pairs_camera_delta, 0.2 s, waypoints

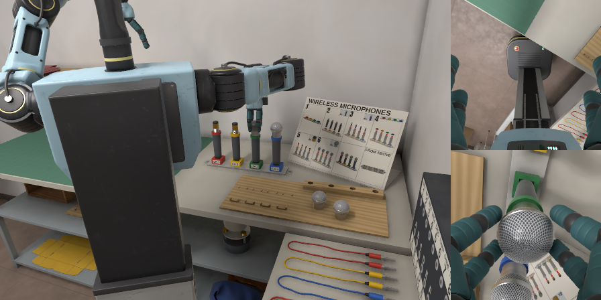R 124 -100 1358, 6 91 41, 18 -41 89, 40, tips 18 -28 131, 19 29 131, -19 29 131, -19 -28 132. L -335 -355 1109, 6 91 40, 99 -11 11, 112, tips 19 66 131, 19 -66 131, -19 -66 131, -19 66 131. Base. Camera 1441, -6 -91 -40

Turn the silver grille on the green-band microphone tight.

R: position x=+1 y=+0 z=-1 rotation rx=-0.6 ry=-8.2 rz=-3.6 grip=-21 thumb thumb_x=+0 thumb_y=+3 thumb_z=+0 index index_x=+0 index_y=-9 index_z=+0 middle middle_x=+0 middle_y=-3 middle_z=+0 ring ring_x=+0 ring_y=+6 ring_z=+0 | L: position x=+0 y=+0 z=+0 rotation rx=+0.1 ry=+0.0 rz=+0.0 | base forward=+0 left=+0 turn_left=+0.0
